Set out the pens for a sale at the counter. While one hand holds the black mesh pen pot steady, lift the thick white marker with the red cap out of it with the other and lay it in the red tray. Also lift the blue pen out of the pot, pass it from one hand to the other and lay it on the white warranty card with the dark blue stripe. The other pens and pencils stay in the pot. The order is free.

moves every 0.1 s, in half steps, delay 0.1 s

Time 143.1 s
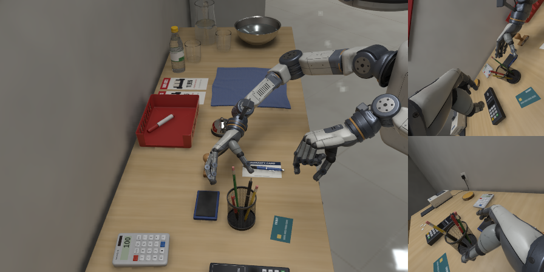C539 R511697447524551418405495469096t515488623i521606624m504603625r487605622l471599605e569663540 L554666414468589468594525475019t515477625i515430626m506456574r490460566l479461560e632633367

hold
R500500498
R505506485
R512514469
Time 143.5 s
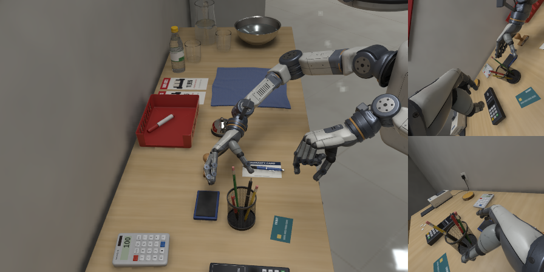C539 R511697445524551418405496469096t515488623i521606624m504606625r487607622l472604602e569663539 L554666414468589468594525475019t515477625i515430626m506456574r490460566l479461560e632633367

R514520458
R513522456
R513522456
R513522456
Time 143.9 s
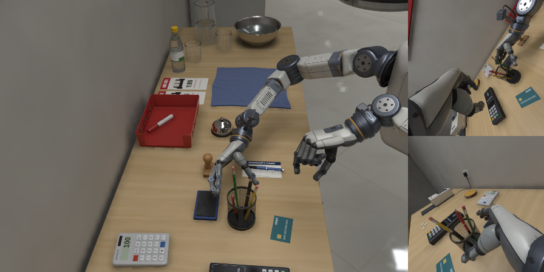C539 R514702436525551418405495469096t515488623i521606624m504606625r487607622l472604602e566666535 L554666414468589468594525475019t515477625i515430626m506456574r490460566l479461560e632633367

R512520461
R510516469
R504510481
R501504494
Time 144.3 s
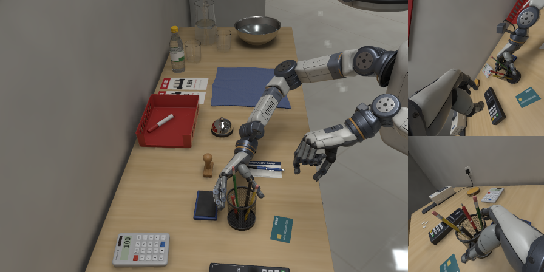C539 R516705429524551417405495469096t515488623i521606624m504606625r487607622l472604602e564667531 L554666414468589468594525475019t515477625i515430626m506456574r490460566l479461560e632633367

hold
Rt500506501i500497501m500496500r500496500l500498501
Ri500495501m500495500r500495500l500497502
Rt500505501m500495500
Rt500504501i500498501m500499500r500496500l500497502
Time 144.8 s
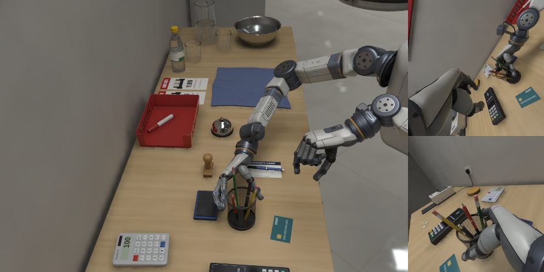C539 R516706429524551417405495469094t515493624i521602625m504602625r487603622l472602604e564667531 L554666414468589468594525475019t515477625i515430626m506456574r490460566l479461560e632633367

Rt500501500i500498500m500498500
hold
Rt500499500
hold
